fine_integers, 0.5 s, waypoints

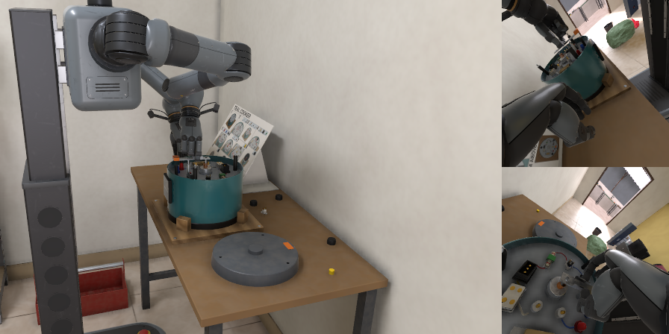R 318 69 212, -5 -1 -100, -23 -97 2, 5, tips 18 31 107, 25 59 109, 6 45 64, -14 43 56. L 332 330 133, 0 0 -100, -17 99 0, 22, tips 17 -28 123, 25 -66 124, 6 -66 124, -13 -41 67. Base. Camera -55 -1300 682, 37 87 -33, 93 -37 5
31833,6860,21167,31026,-3664,-776,499,1755,3063,10715,2505,5922,10900,560,4502,6363,-1353,4257,5646,33161,32959,13258,2631,-31305,-27,2213,1675,-2751,12303,2527,-6624,12437,560,-6606,12409,-1313,-4050,6661,0,0,0

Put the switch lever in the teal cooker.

31820,6859,20425,31033,-3654,-756,0,1967,4080,10309,2406,4735,10126,560,4503,6353,-1330,4179,5690,33135,32957,13268,2632,-31306,-28,2235,1688,-2787,12306,2520,-6640,12399,560,-6625,12410,-1315,-4050,6672,-6,0,-2
